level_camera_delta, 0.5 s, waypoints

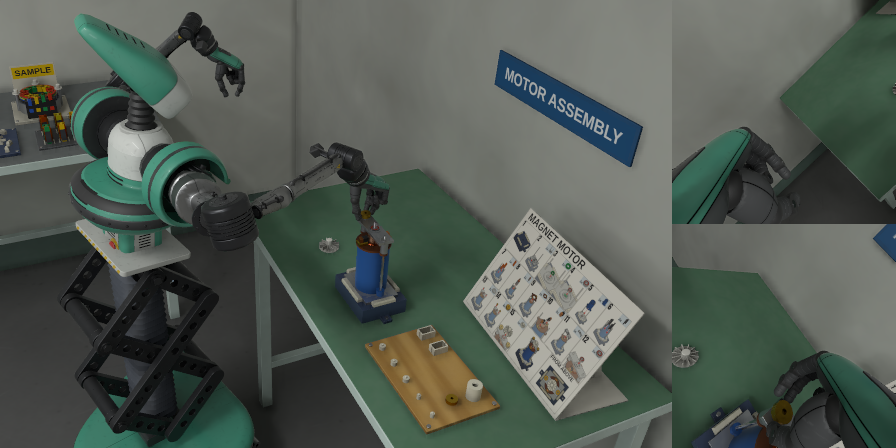R 101 927 1498, 0 100 -1, 64 1 76, 28, tips 15 25 124, 24 68 125, 6 68 125, -10 40 66, -21 39 59. L -277 822 1970, -1 100 0, -97 -1 -26, 8, tips 15 -31 124, 15 -63 126, 7 -44 74, -10 -40 66, -22 -39 59. Base. Camera 1161, 2 54 84, 100 -3 0

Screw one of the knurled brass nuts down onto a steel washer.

R501500500500457499499t500500500i500500500m500500500r500500500l499500500 L501500500500500500499t500500500i500501499m500500500r500500500l500500499 B500500500
